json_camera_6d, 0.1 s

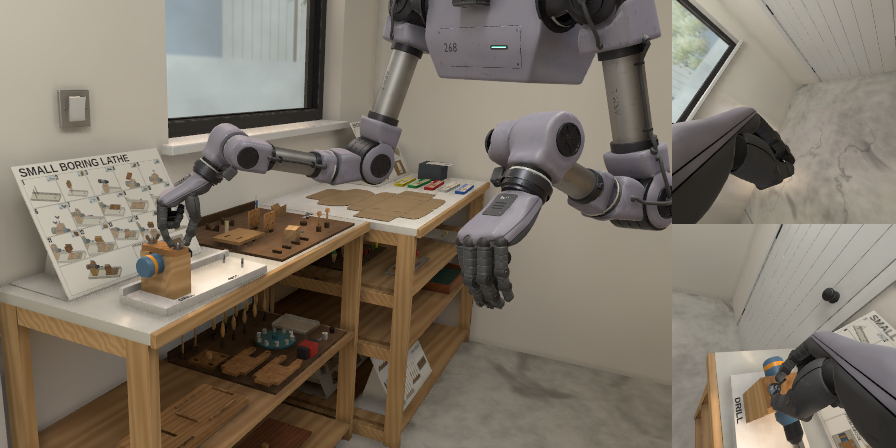R -322 32 1240, -6 97 23, -95 2 -32, 7, tips 15 31 125, 22 62 125, 5 44 74, -11 40 66, -27 38 59. L 197 94 794, 7 99 13, 87 -12 48, 0, tips 15 -41 124, 21 -51 125, 5 -50 125, -11 -51 122, -29 -52 109. Base. Camera 493, 4 -97 -25
{"right": {"position": [-0.322, 0.032, 1.240], "rotation": [0.320, 0.234, -0.918, -0.946, 0.022, -0.324], "gripper": 0.007, "thumb": [0.015, 0.031, 0.125], "index": [0.022, 0.062, 0.125], "middle": [0.005, 0.044, 0.074], "ring": [-0.011, 0.040, 0.066], "little": [-0.027, 0.038, 0.059]}, "left": {"position": [0.197, 0.094, 0.794], "rotation": [-0.494, -0.077, 0.866, 0.867, -0.124, 0.483], "gripper": 0.000, "thumb": [0.015, -0.041, 0.124], "index": [0.021, -0.051, 0.125], "middle": [0.005, -0.050, 0.125], "ring": [-0.011, -0.051, 0.122], "little": [-0.029, -0.052, 0.109]}, "base": [0.000, 0.000, 0.000]}

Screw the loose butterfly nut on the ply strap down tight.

{"right": {"position": [-0.321, 0.032, 1.239], "rotation": [-0.153, 0.233, -0.960, -0.986, -0.105, 0.132], "gripper": 0.005, "thumb": [0.015, 0.032, 0.124], "index": [0.022, 0.060, 0.125], "middle": [0.005, 0.044, 0.075], "ring": [-0.011, 0.040, 0.066], "little": [-0.027, 0.038, 0.059]}, "left": {"position": [0.196, 0.094, 0.794], "rotation": [-0.494, -0.078, 0.866, 0.867, -0.123, 0.483], "gripper": 0.000, "thumb": [0.015, -0.044, 0.122], "index": [0.021, -0.049, 0.125], "middle": [0.005, -0.049, 0.125], "ring": [-0.011, -0.051, 0.122], "little": [-0.029, -0.052, 0.109]}, "base": [0.000, 0.000, 0.000]}
